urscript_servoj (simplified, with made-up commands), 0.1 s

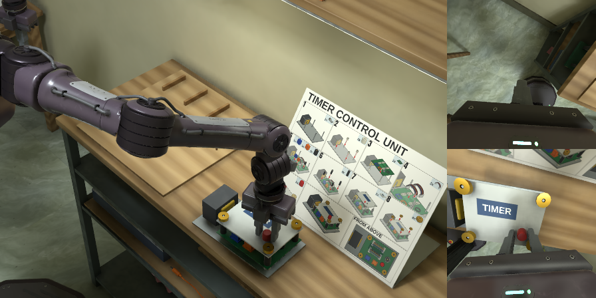R joints 73 101 -102 73 -64 11 67, 240 -689 89, 0 0 -100, -5 -100 0, 28. L joints 98 38 -116 79 -70 10 132, 553 248 135, 0 0 -100, 0 -100 0, 0. Torso joints 764. Base. Camera -771 -1091 1307, 67 34 -66, 45 -89 0
right: servoj([1.2768, 1.7681, -1.7716, 1.2799, -1.1101, 0.1868, 1.1705])
right: rq_move(190)
left: servoj([1.7062, 0.6583, -2.0184, 1.3873, -1.2260, 0.1682, 2.3040])
left: rq_move(255)
set_torso([0.764])
set_base([0.000, 0.000, 0.0000])

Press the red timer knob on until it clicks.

right: servoj([1.2870, 1.8041, -1.6965, 1.3059, -1.1945, 0.1625, 1.1491])
right: rq_move(167)
left: servoj([1.7062, 0.6597, -2.0184, 1.3888, -1.2255, 0.1678, 2.3038])
set_base([0.000, 0.000, -0.0001])
